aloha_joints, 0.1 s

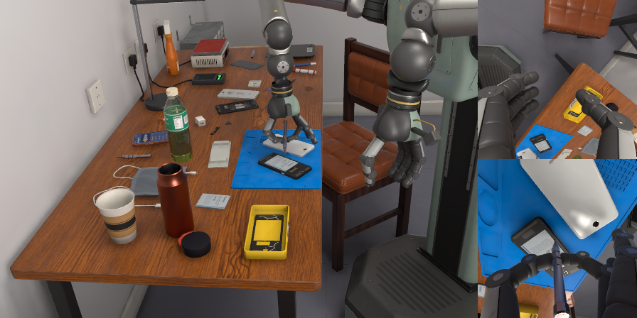R joints 106 49 -115 125 -68 1 -5, 427 -201 59, 1 8 -100, -98 18 0, 5, tips 0 -13 129, 23 81 144, 0 10 131, -23 81 144. L joints 139 55 -126 125 -76 15 -26, 472 291 216, 18 0 -98, 98 -2 18, 52, tips 0 36 145, 23 -34 146, 0 -34 146, -23 -34 146. Torso joints 629. Base. Camera 1056 971 770, -33 -80 -49, -90 42 -8
[2.428, 0.963, -2.202, 2.185, -1.318, 0.262, -0.450, 0.42, 0.000, 0.036, 0.145, 0.023, -0.034, 0.146, 0.000, -0.034, 0.146, -0.023, -0.034, 0.146, 1.848, 0.847, -2.009, 2.189, -1.195, 0.024, -0.083, 0.04, 0.000, -0.013, 0.129, 0.023, 0.081, 0.144, 0.000, 0.010, 0.131, -0.023, 0.081, 0.144, 0.629, 0.000, 0.000, 0.000]

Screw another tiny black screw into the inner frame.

[2.429, 0.964, -2.201, 2.186, -1.319, 0.263, -0.449, 0.41, 0.000, 0.036, 0.145, 0.023, -0.034, 0.146, 0.000, -0.034, 0.147, -0.023, -0.034, 0.147, 1.859, 0.846, -2.000, 2.192, -1.205, 0.040, -0.076, 0.00, 0.000, 0.009, 0.112, 0.023, 0.082, 0.144, 0.000, -0.024, 0.098, -0.023, 0.082, 0.144, 0.629, 0.000, 0.000, 0.000]
